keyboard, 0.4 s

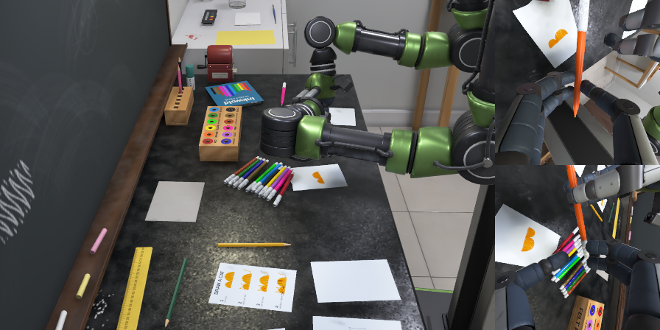R 129 615 1109, -32 56 -76, -55 -77 -33, 20, tips 0 -19 129, 12 18 131, -12 18 131. L 163 609 1042, 42 75 52, 25 -64 72, 3, tips 0 11 144, 12 -10 146, -12 -9 146. Base. Camera 734, -1 54 84, 100 2 0

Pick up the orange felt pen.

R> d33 f23 s19 k10 e17 l11 x1 L> a16 f9 s21 i9 q15 j11 x3
